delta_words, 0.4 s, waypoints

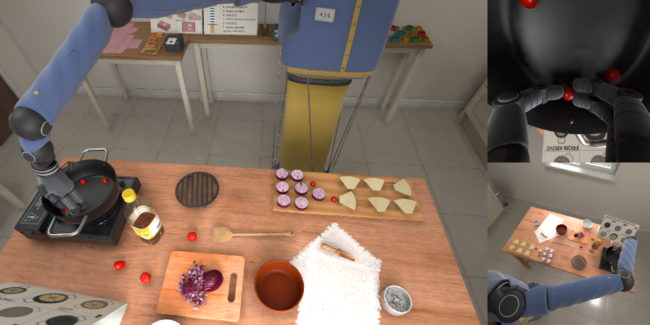R -622 836 498, -9 98 -17, 93 2 -37, 14, tips 0 -20 159, 15 15 159, -15 18 161. Base. Camera 970, -2 77 64, 100 3 0

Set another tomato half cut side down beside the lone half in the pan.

R down 19 tipaway 0 close 14t500502499i500499500m500496498 B500500500
